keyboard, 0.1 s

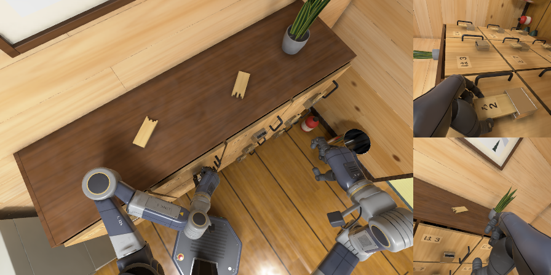R 302 606 124, -20 92 34, -15 -38 91, 34, tips 16 13 110, 15 80 111, 6 44 74, -10 40 66, -22 39 60. L -12 867 116, -41 71 57, -82 0 -58, 25, tips 15 -19 124, 16 -74 125, 6 -45 63, -10 -43 56, -22 -42 51. Camera 2035, 1 96 29, 100 -1 0

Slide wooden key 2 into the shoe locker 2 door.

L> f6 x15
